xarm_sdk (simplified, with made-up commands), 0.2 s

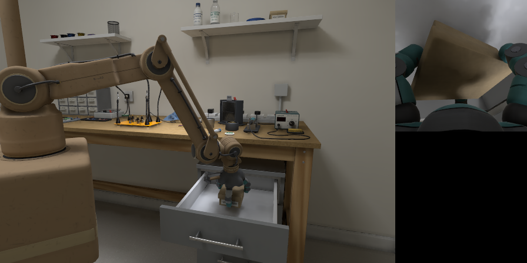R 686 -47 610, 21 22 -95, 68 67 30, 103, tips 0 -61 120, 54 31 120, -54 31 120. Camera 152 -798 1039, 44 88 -19, 89 -45 0
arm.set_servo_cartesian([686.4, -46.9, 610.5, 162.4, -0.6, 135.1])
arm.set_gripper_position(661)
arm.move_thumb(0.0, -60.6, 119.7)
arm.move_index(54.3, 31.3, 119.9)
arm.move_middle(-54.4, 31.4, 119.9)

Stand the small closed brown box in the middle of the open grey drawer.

arm.set_servo_cartesian([686.6, -46.9, 609.0, 162.4, -0.6, 135.0])
arm.set_gripper_position(568)
arm.move_thumb(0.0, -55.6, 120.0)
arm.move_index(41.3, 27.3, 119.9)
arm.move_middle(-41.4, 27.4, 119.9)
